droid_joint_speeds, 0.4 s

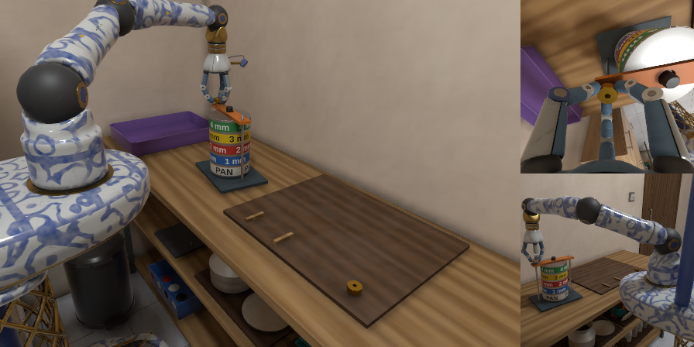R joints -47 67 -69 59 59 85 144, 627 207 248, 1 0 -100, -86 -50 -1, 26, tips 0 -20 145, 19 10 147, -20 10 146. Torso joints 575. Base. Camera -156 -725 553, 66 61 -43, 69 -72 3

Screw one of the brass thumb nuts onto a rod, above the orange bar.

[0.01, 0.01, -0.02, -0.01, 0.02, 0.02, 0.26, 0.77, 0.000, -0.011, 0.002, 0.010, 0.009, 0.002, -0.013, 0.007, 0.001, 0.000, 0.000, 0.000, 0.000]
